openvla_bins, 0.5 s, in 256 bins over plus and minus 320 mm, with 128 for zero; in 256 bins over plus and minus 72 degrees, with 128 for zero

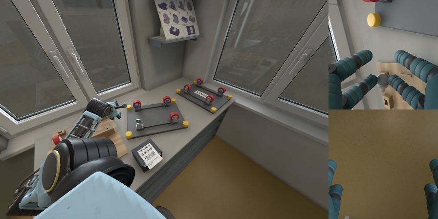R 328 675 278, 0 75 66, 57 -54 62, 112, tips 19 -66 131, 19 66 131, -19 66 131, -19 -66 131. L -299 9 679, -11 6 99, 25 97 -3, 26, tips 18 21 131, 19 -21 131, -19 -15 130, -19 15 130. Base. Head 44 41. Camera 1266, 0 -76 -65

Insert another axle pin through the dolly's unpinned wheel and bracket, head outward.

128 128 128 128 128 128 255 128 128 128 128 128 128 128 128 128 128 128 128 183 127 133 121 136 162 61 128 128 128 128 128 128 128 128 128 128 128 128 128 128 128 128 128
